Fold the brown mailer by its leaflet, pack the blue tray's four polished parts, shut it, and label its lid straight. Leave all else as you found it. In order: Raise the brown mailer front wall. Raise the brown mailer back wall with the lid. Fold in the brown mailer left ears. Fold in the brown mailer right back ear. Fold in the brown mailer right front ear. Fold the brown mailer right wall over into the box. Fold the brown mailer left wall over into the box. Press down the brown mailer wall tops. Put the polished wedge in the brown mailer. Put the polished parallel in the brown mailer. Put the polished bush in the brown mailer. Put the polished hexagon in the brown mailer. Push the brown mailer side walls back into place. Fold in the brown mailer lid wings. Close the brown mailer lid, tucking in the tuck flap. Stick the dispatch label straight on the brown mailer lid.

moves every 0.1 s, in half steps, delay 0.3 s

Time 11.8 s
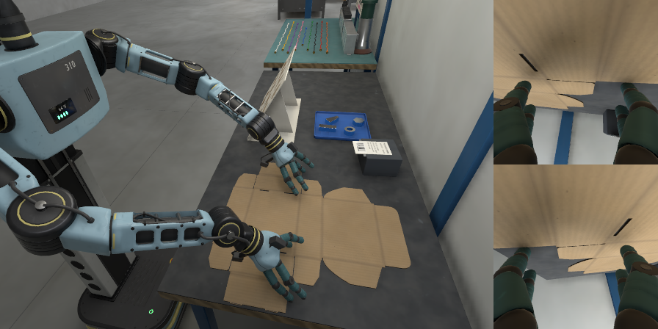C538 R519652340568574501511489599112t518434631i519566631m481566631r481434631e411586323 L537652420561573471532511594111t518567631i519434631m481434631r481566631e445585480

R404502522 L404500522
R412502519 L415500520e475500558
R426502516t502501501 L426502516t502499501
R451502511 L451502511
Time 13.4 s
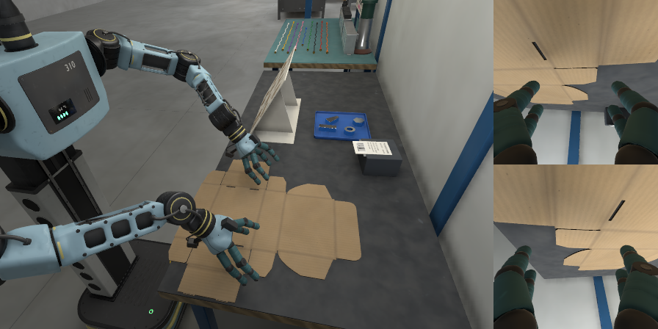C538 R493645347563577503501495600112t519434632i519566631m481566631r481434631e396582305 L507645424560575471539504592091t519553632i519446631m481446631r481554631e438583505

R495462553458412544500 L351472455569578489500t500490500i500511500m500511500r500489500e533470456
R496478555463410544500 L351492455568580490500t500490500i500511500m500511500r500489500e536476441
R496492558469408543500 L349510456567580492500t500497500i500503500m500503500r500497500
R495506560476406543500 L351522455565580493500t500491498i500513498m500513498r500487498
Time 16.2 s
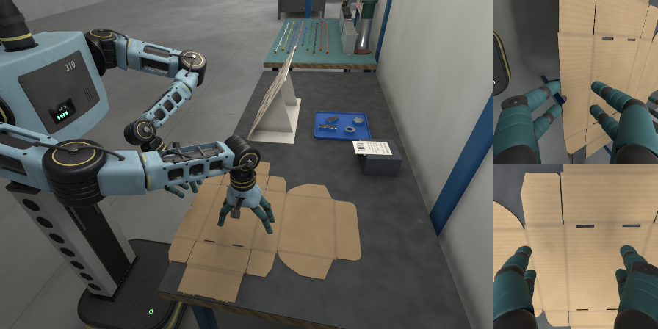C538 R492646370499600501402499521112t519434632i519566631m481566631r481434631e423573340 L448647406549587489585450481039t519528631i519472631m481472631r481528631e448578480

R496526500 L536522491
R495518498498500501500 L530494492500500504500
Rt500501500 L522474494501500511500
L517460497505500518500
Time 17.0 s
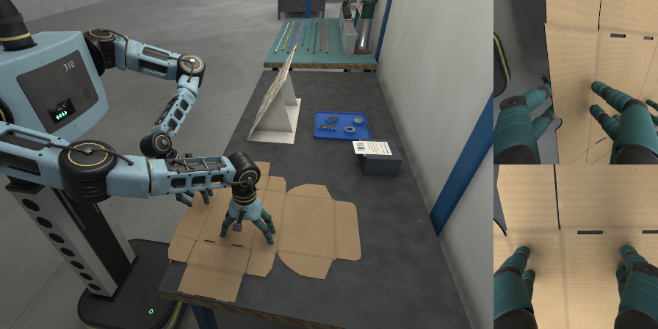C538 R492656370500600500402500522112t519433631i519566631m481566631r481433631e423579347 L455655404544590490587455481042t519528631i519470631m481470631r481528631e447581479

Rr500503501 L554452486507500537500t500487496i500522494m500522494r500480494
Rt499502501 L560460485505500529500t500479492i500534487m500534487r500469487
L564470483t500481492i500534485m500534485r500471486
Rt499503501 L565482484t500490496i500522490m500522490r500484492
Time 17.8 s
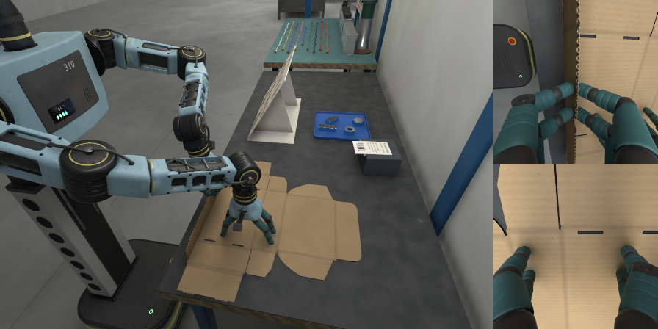C538 R492656370499600500403499522112t519434631i519567631m481567631r481433630e423579347 L468645401516599497596483479001t519507624i519490626m481490626r481506625e450573477

L530520492i500494502r500500499
Rt500503501 L519514496t500498500i500497501m500498501r500496499
Li500500501m500501500
Rr500505501 Lt500499500i500502500m500502500
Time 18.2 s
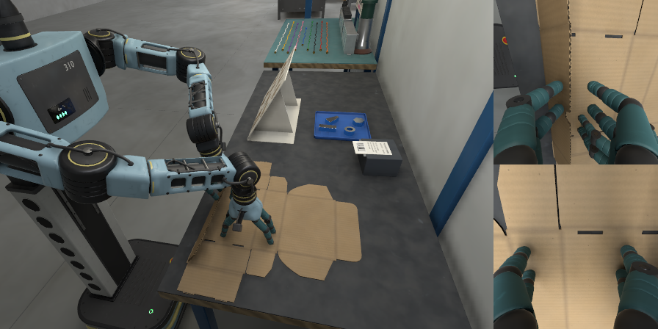C538 R492656370500600500403500522112t518433631i519567631m481566631r481433631e423579347 L476645399516599496596483479031t519522631i519475632m481474632r481525632e450574474

Ri500498500 Li500503500m500504500
Li500504499m500505499
Rt499503502r500505502 Li500505498m500505499
Li500506498m500506499
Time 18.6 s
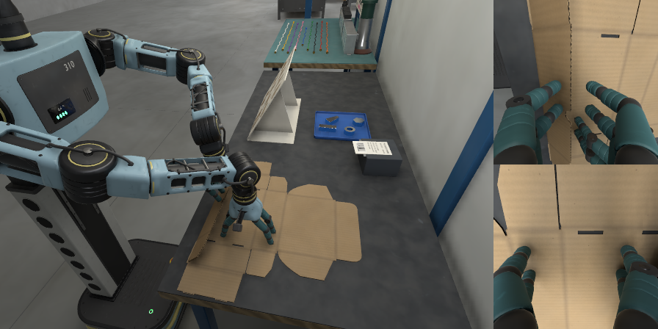C538 R492656370500600500402500522112t519434631i519567631m481566631r481433631e423579347 L478646399516599496596483479031t519521631i519473633m481474633r481521631e450574473

Ri500498501m500498500 Li500507498m500506498
Lm500507498
Rt500504501 L503502501499502498500i500507498m500507498
L501498502m500507498
Rr500506502 L485488506502504499500i500507498m500508498e502488512
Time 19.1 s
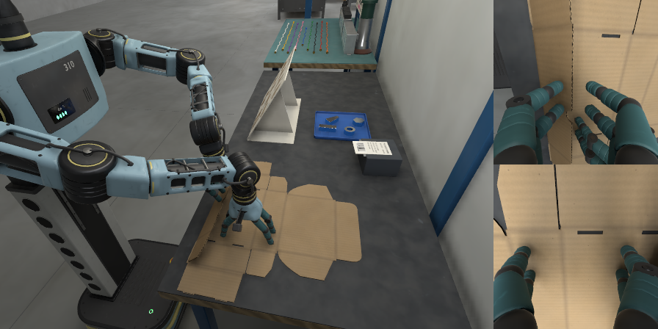C538 R492656370500600500403500522112t518433631i519566631m481566631r481433631e423579347 L478646399517599496596483479028t519521631i519476632m481476632r481521631e450574473

Rr500506503 L465480511502502499500e504484519
R495516498 L446480514e503484526
Ri500497502r500506503 L439486525
Rt499504502 L450500570
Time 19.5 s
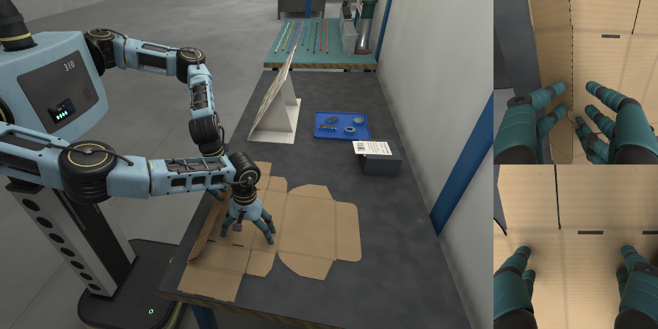C538 R492656370500600500402500522112t519434631i519567631m481566630r481433631e423579347 L477645399517598496596483477024t519521631i519480631m481480631r481521631e450574473

Rm500498502 L469514616i500501500m500501500
L486516627i500500501m500500501
Rr500506502 L501514616i500497501m500499501
Ri500496501m500497501r500506502 L511510618m500498501
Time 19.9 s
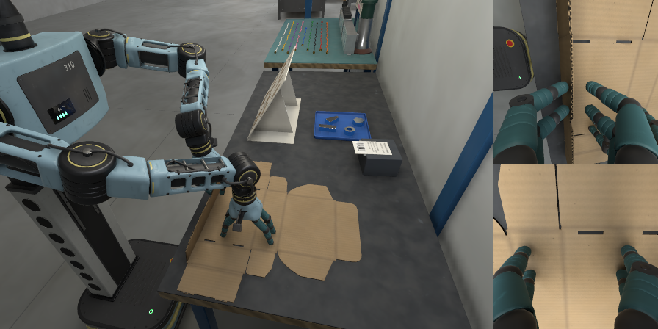C538 R492656370500600500402500522112t519434631i519567631m481567630r481433631e423579346 L469643405518598496596482477021t519521631i519483630m481483630r481521631e450572479

L521510628m500497500
L520508622i500498500
Rt500503501 L521506598501500502500m500498500
L536498556502500508500
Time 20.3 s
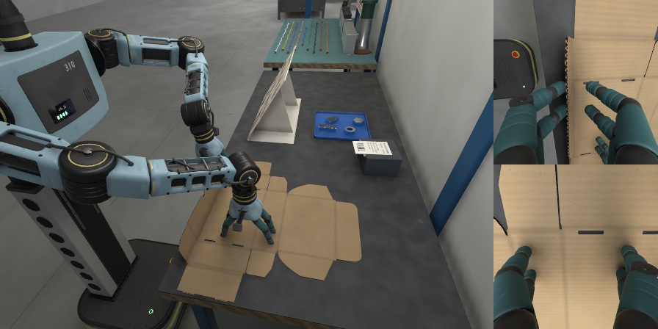C538 R492656370500600500402500522112t518434632i519567631m481567631r481434631e423579346 L469646425518598496596482477023t519521631i519481631m481482631r481521631e446571497

Ri500496502r500506502 L554490515503500514500e511484487
Rm500497502 L565484482506500519500
L566482458507500521500
Rt499504501i500495502 L555482439507500524500
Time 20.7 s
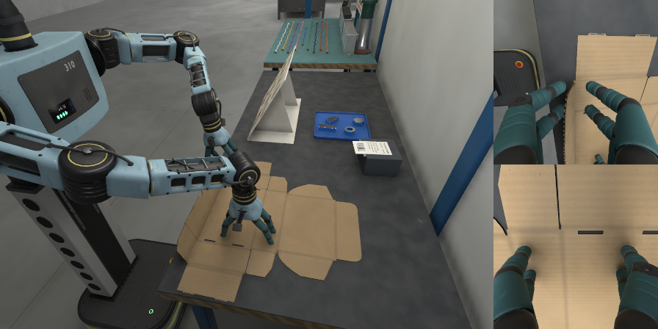C538 R492656370500600500402500522112t519434631i519567631m481567631r481434631e423579346 L473646439516599496596484477025t519521631i519480631m481479631r481521631e440569510

Rm500496501 L539486426506500522500m500503499
L516490418504500519500
Rr500507502 L494494416
Rt500503501 L472500422m500504499
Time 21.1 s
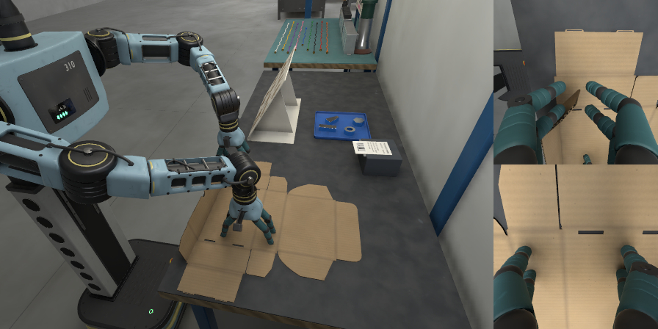C538 R492656370500600500402500522112t519434631i519567631m481567631r481434631e423579346 L483644434503600500597497477025t519521631i519479631m481477632r481521631e445568500

Rr500507501 L455504431
Rm500495501 L443510447
Ri500494502 L437514462m500501500
L449514478
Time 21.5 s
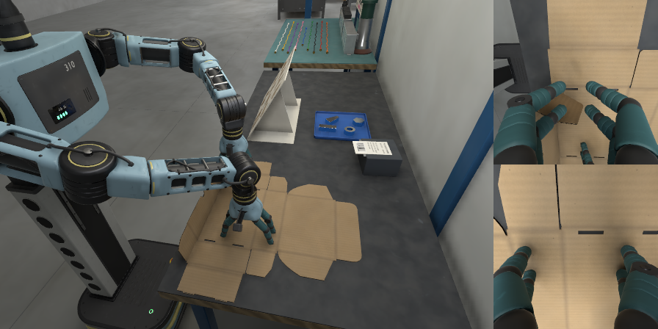C538 R492656370500600500402500522112t519434631i519567631m481567631r481434631e423579346 L482643421497600501597503476025t519521631i519479631m481480631r481521631e449569487

R495516498r500506503 L465508487m500499501
Rm500496502 L479498482m500498501
L485484469m500497501e505492476
Rr500507503 L483466441e510482453
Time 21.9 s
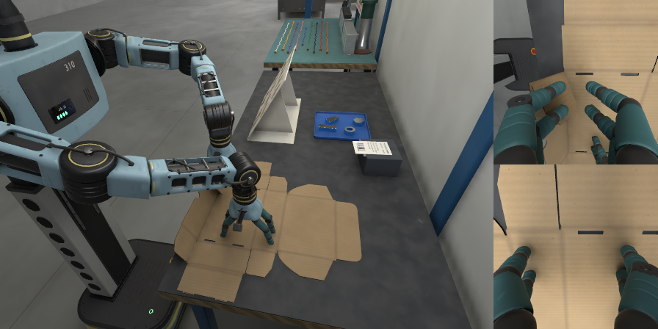C538 R492656370500600500402500522112t519434631i519566631m481566630r481434630e423579347 L473645416497600501597503477025t519521631i519479631m481482630r481521631e450571485

Rt499504502 L475450418499500498500t500501500i500498501m500495501r500501500
Rm500495502 L450454418497500483500
L424472435494500469500t500501500i500499500m500497500
Ri500494502 L419506463491500459500i500499500m500499500
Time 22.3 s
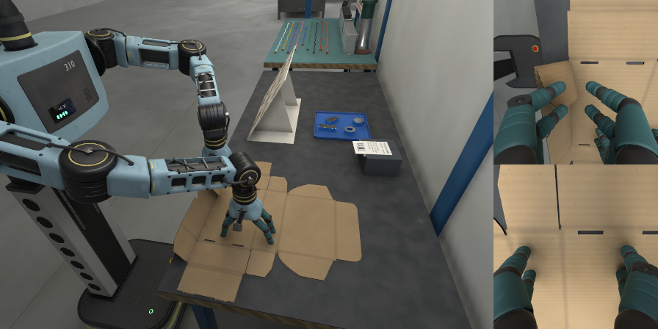C538 R492656370500600500402500522112t519434631i519566631m481566631r481434631e423579347 L470642410497600501597503477025t519521631i519479631m481481631r481521631e450570482

L435534486488500458500
Rm500495503 L468546495m500501500
L500544496t500499500i500501500m500502500r500499500
L527540492498500501500t500496499i500507498m500507498r500494498
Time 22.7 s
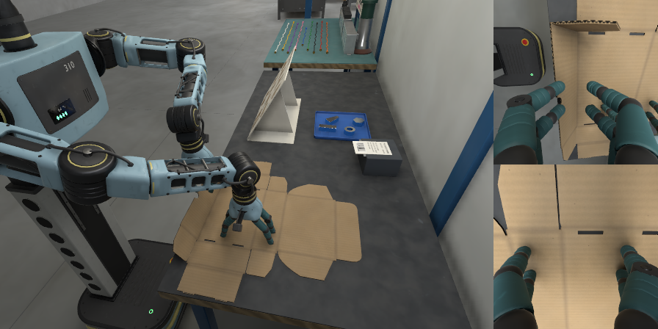C538 R492656370500600500402500522112t518434631i519566631m481566631r481434631e423579346 L460639401513599498596487477027t519522631i519478631m481477631r481522631e451567476

Rr500506503 L540542489501500511500t500493498i500510497m500510497r500490497
L532554491505500520500t500493498i500511497m500510497r500490497
L518564495505500525500t500494498i500510497m500510497r500491497
L508552498504500519500t500495499i500509498m500509498r500492498
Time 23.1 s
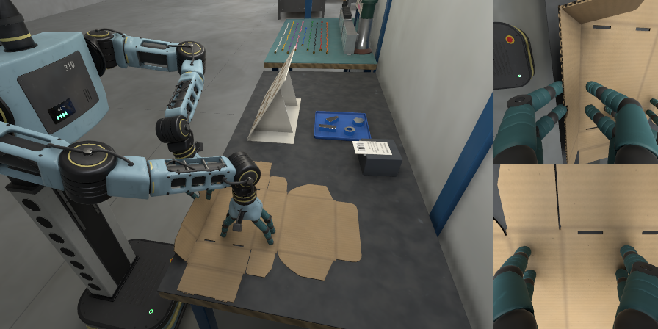C538 R492656370500600500402500522112t518434631i519566631m481566632r481434631e423579347 L460645400521598495595479477023t519519631i519480631m481481631r481519630e451570476

Rm500495501 L502532499t500504502i500494503m500494503r500506503
Li500490504m500490504
hold
Li500496501m500496501
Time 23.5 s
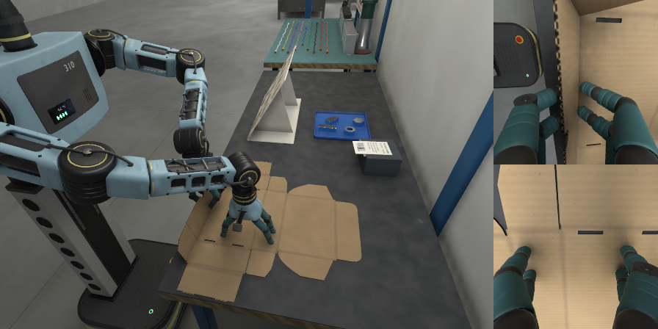C538 R492656370500600500402500522112t518434631i519566631m481566632r481434632e423579346 L463654399510600498597490477005t519512629i519490628m481490628r481509627e450575472

hold
Rt500504501 Li500501499m500501499
Rr500507502
L502502499
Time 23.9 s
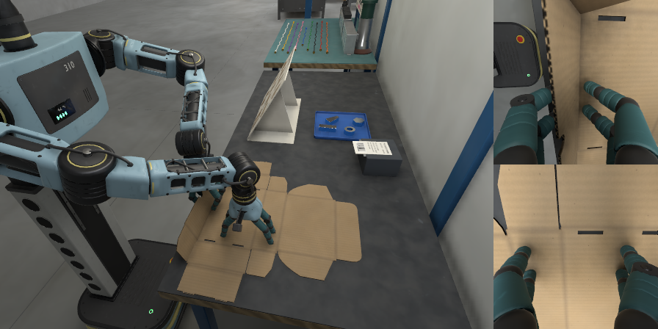C538 R492656370500600500402500522112t518434631i519566631m481566631r481434632e423579346 L463655399509600498597491477020t519518631i519481632m481481632r481518631e450576472

L503502498
hold
Rr500506502
hold
Ri500494503
Rt500504502
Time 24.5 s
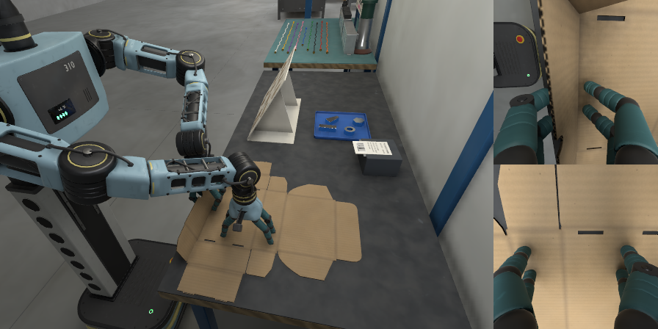C538 R492656370500600500402500522112t519434631i519566631m481566631r481434631e423579346 L463655399509600498597491477019t519518631i519482631m481482631r481518631e450576472

hold
R495506498500504500500e501496497 Lt500495500i500504500m500505500r500495500
R495488498503516498500t499504502
R495460496508536498500i500494502m500495502 Lt500495500i500504500r500495500
R496426493515562498500 Lt500495500i500504500m500505500r500495500
R496412489520584503500t500510499i500489499m500489500r500510499 Lt500495500i500504500m500505500r500495500
R496424481523596508500i500492498m500491499r500508498 Lt500495500i500504500m500505500r500495500
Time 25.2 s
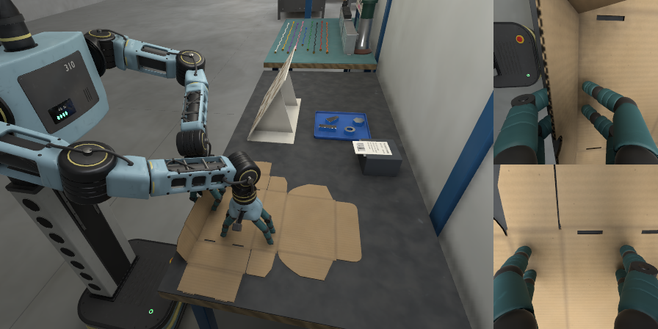C538 R492656370500600500403500524112t518435632i519565632m481565631r481435632e423578345 L463655399509600498597491477014t519515631i519484631m481485631r481515631e450576472

R497450474527602515500r500507498 L486500503t500495500i500504500m500505500r500495500
R499470470529604518500t501508499i500493499m500493499r500508499e491498471 L467500507t500495500i500504500m500505500r500495500
R499482469531604522500t501510499i500491499m500491499r500510499e485502469 L439500514t500500499i500504501m500500499r500499500
R499486469532604521500t500510499i500490499m500490499r500511499e482506464 L408500520500498500500t500494497i500508497m500510496r500490496
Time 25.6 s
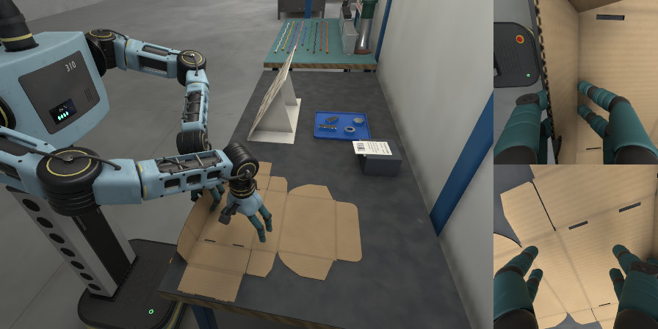C538 R492645369502600508419496558094t518445632i519555633m481555633r481445632e421574335 L463655399509600498597491477004t519509631i519489631m481490631r481509631e450576472

R497486470532604521500t500510500i500490500m500490500r500510500e477510458 L394502520t500483490i500524486m500526485r500475484
R497488470532604521500t500505500i500495500m500496500r500505500e472512454 L401500519501498502500t500474483i500536473m500537472r500462471
R496488468531604522500t500504500i500495500m500495500r500504500 L425500514501498502500t500473481i500538469m500539468r500461467
R498488467532604521500t500506500i500491500m500491500r500509500 L455500509t500474482r500462468
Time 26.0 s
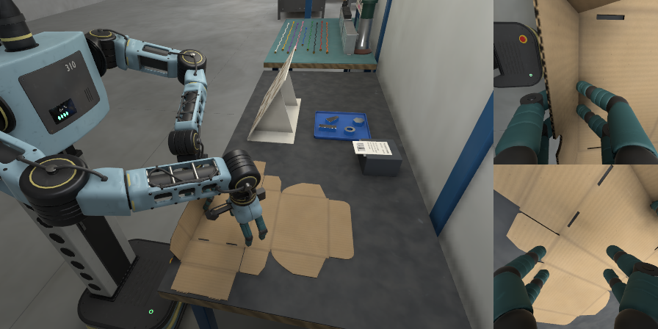C538 R492641364501597524464478591075t519455631i519546631m481546631r481455631e419574329 L456655400509600498597491477001t519508631i519491632m481491631r481508632e450576474

R498488467532604521500t500517498i500474496m500474496r500526496 Lt500475483
R497488470531604519500t500505500i500493500m500493500r500507500 Lt500475484
R497488470531602522500t500495500i500505500m500505500r500494500
R495488471532602524500e458504455
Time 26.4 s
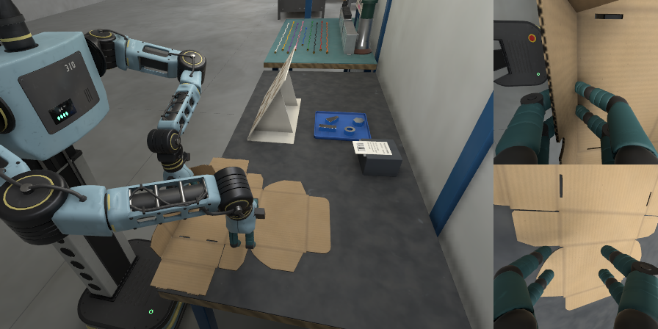C538 R492639360508592538520462590061t519462631i519539631m481539631r481462631e414576321 L443655403509600498597491478000t519505629i519492631m481493631r481506630e449577476

R497488470534600527500e462500461
R498488471536598532500t500498500e469500469
R498488471543592540500e478502480
R499488470548586549500
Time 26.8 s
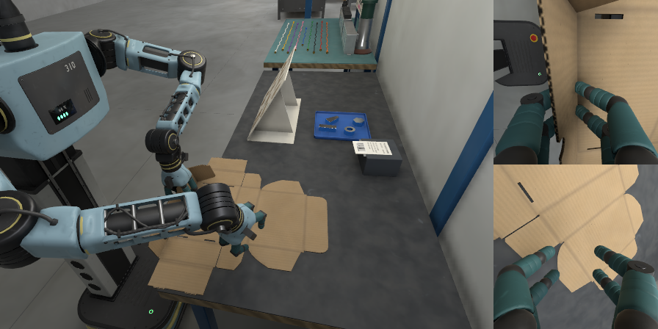C538 R493638355521587544568454558054t519464631i519534631m481534631r481466631e407578313 L442655403509600498597491478000t519505629i519492631m481493631r481505630e449577476

R499488470553580553500
R499488470556576556500
R499490470557574557500 Lt500476484i500538468
R499490470557574557500
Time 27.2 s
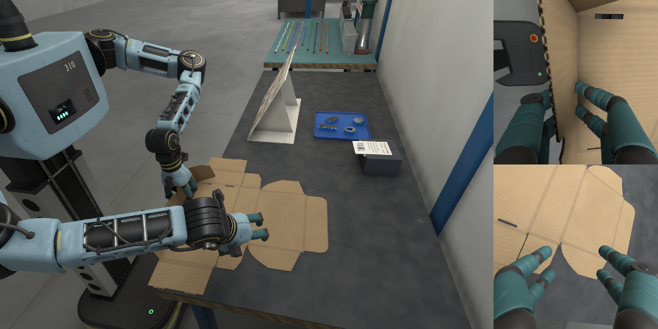C538 R493636350529582550593464506060t519462631i519538631m481538631r481462631e402578309 L442655403509600498597491478000t519505629i519492631m481493631r481505630e449577476

R499490470559574556500
R499488470559574556500
R497488470559574556500
R498488471557572557500
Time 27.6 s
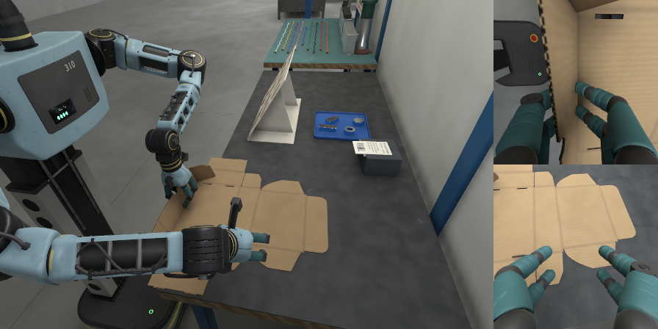C538 R493634345528573562592499461060t519462631i519538631m481538631r481462631e402580309 L442655403509600498597491478000t519505629i519492631m481493631r481506630e449577476

R498490471557572557500e479508487
R498488471557572557500e474506482
R497494474559572556500e468506479
R496500477559572556500
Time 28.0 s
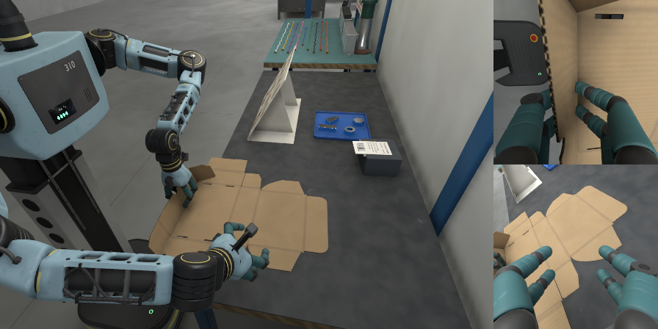C538 R493632341534561572564541435060t519462631i519538631m481538631r481462631e399582308 L442655403509600498597491478000t519505629i519492631m481493631r481506630e449577476

R499526487559568556500
R500566504559560556500
R503590517551548547500 Lt500476485i500538467
R503590521540532535500
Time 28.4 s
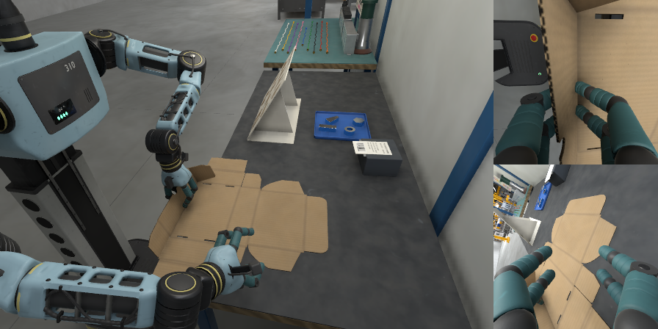C538 R493631336545550574519575437060t519462631i519538631m481538631r481462631e395583305 L442655403509600498597491479000t519505629i519492631m481493631r481506630e449577476

R502568520524520523500
hold
R498516508
R497504504501502502500
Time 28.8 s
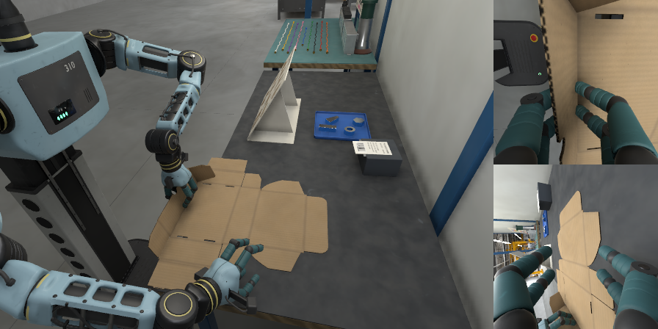C538 R494642337554542573482590461060t519462631i519538631m481538631r481462631e394590308 L442655403509600498597491479000t519505629i519493630m481493631r481506630e449577476

hold
hold
hold
hold
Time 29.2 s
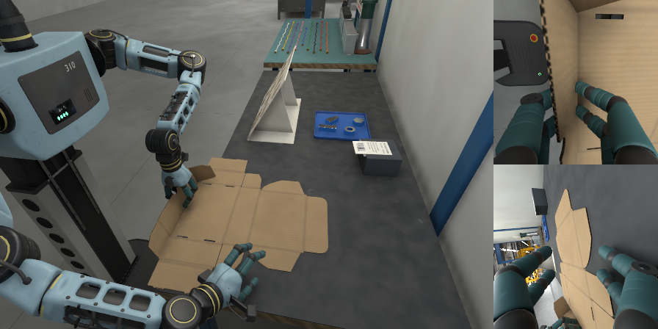C538 R494647339555541573475591468060t519462631i519538631m481538631r481462631e395592311 L442655403509600498597491478000t519505630i519493630m481493631r481506630e449577476

hold
R499498503 L496498505
hold
hold
Lt499477486i500538466
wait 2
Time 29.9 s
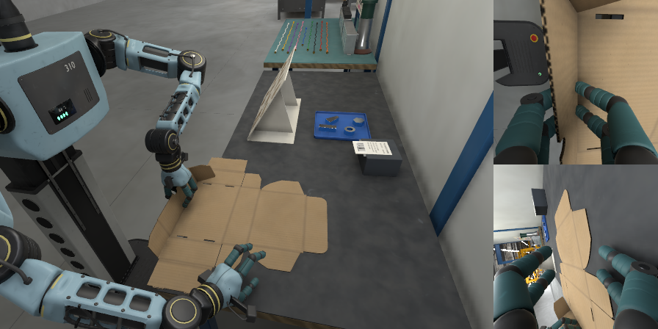C538 R495647339555541573475591468060t519462631i519538631m481538631r481462631e396593311 L442655403509600498597491478000t519505630i519493630m481493631r481506630e449577476

L495506503499500494500t500481490i500533474m500533476r500468477
L492512502498498488500t500485493i500528479m500528481r500473482
L490516503496498481500t500488495i500525483m500525485r500476486
R499498507 L489516504496500481500t500489496i500522486m500522487r500479488
R510498526 L490514506497502486500t500490496i500520488m500520489r500481490
R523498549 L491510505t500491496i500518489m500518490r500482490
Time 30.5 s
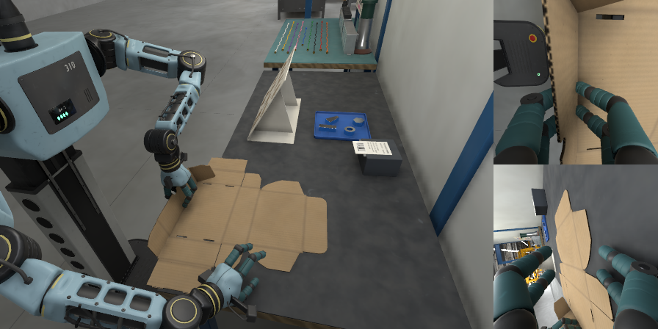C538 R495647339555541573475591468060t519462631i519538631m481538631r481462631e396593311 L442656403511599498597489479000t519506630i519493630m481493631r481506630e449577476

R533498566 L496506505500502496500t500492497m500517491r500483491
R536498576 L497504504i500517490m500516492r500484492
R538498580 Lt500493497r500485492
R534496577498498497500 Lt500495498i500513493m500512494r500488494
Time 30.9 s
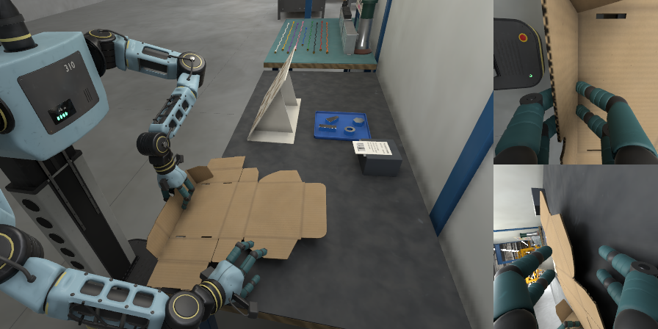C538 R496647342555541573475591468060t519462631i519538631m481538631r481462631e397593313 L441658403520598496596480479000t519506631i519492630m481493631r481506631e449578476

R522494559490488487500 Lt500498499i500504498m500504498r500496498
R506492540484480479500 Lt500501500i500499500m500499500r500501500
R497492523484480479500 Lt500503500i500497500m500497500r500503500
Lt500505500i500496500m500495500r500505500
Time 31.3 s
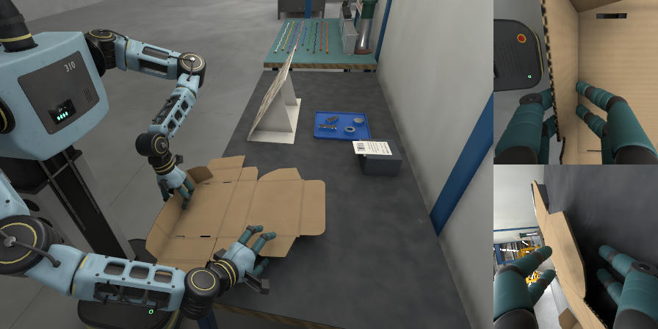C538 R502647353554541573475591467060t519462631i519538631m481538631r481462631e402594318 L440658403521598496595479478000t519506631i519492630m481493631r481507631e449579475

Lt500519500i500483500m500483500r500518500
R497496502498498497500 L501498502t500530500i500471500m500472499r500534499
L504488500501500506500t500548496i500464500m500465500r500550496
L510476497502500512500t500557491i500461500m500462500r500559490
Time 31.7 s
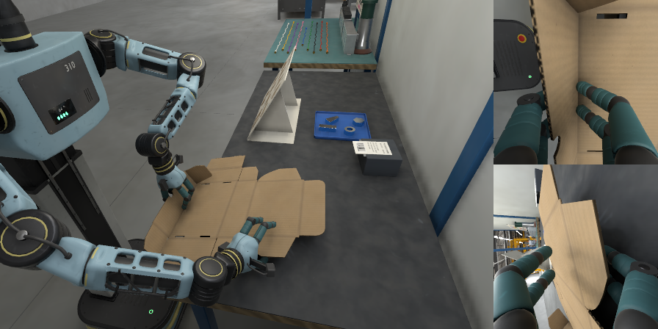C538 R503647358551541575487590459060t519462631i519538631m481538631r481462631e404594321 L440658404520598496595479478003t519508630i519489631m481489631r481508630e449579475

R497498504499498498500 L516476491502500515500t500541494i500469500m500467500r500551489
L516482484t500512501i500480499r500519499
L515498478500500504500t500495505r500498505
R497496502 L513514474t500491505r500488507
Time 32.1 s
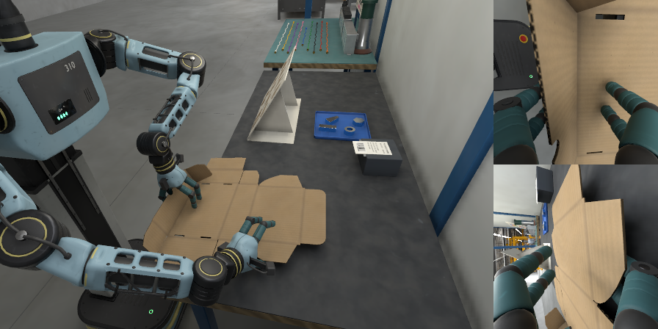C538 R503646358551541575489590458060t519462631i519538631m481538631r481462631e404594321 L441657403518598496596482478085t519556629i519454632m481456632r481553629e449578476

L510526476r500491505e497508470
R495494503496496497500 L508532482t500498501i500499500
R482484513487482480500 L507534487
R466472521478466462500 L505536493m500501500r500497501
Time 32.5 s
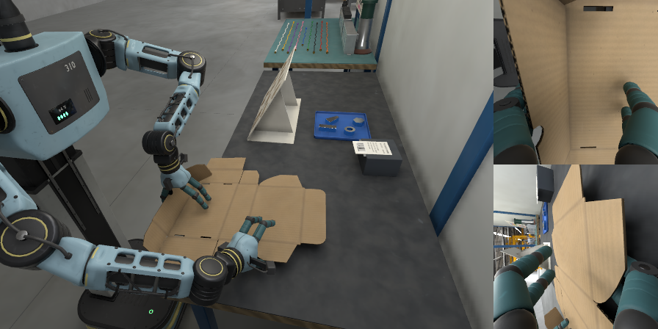C538 R503646358551541576490590458060t519462631i519538631m481538631r481462631e404594321 L444656400513599497597486478111t519568630i519435631m481434631r481571629e449577474

R450464526472454447500 L504532495t499498501
R439460525470446439500m500497500 Lr500495502
R427462525470442434500m500495500 Lt499496502m500501499r500494502
R420468524472438429500
